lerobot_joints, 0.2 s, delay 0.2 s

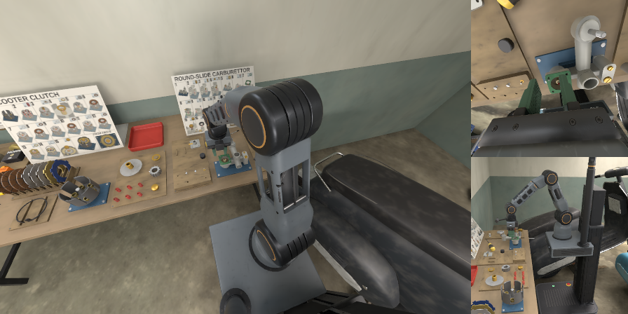R joints -12 16 115 0 49 17, 451 83 103, 0 0 -100, -9 -100 0, 34. Torso joints 459. Base. Head -17 54. Camera 9 145 650, 57 -17 -80, -29 -96 0
{"j1.pos": -12.0, "j2.pos": 16.5, "j3.pos": 114.8, "j4.pos": -0.1, "j5.pos": 48.7, "j6.pos": 17.0, "grip.pos": 36, "t1.pos": 459.5, "forward.pos": 0.0, "left.pos": 0.0, "turn_left.pos": 0.0, "pan.pos": -16.9, "tilt.pos": 53.6}

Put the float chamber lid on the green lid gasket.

{"j1.pos": -16.0, "j2.pos": 34.4, "j3.pos": 89.3, "j4.pos": 0.2, "j5.pos": 56.2, "j6.pos": 36.0, "grip.pos": 34, "t1.pos": 459.5, "forward.pos": 0.0, "left.pos": 0.0, "turn_left.pos": 0.0, "pan.pos": -16.9, "tilt.pos": 53.5}
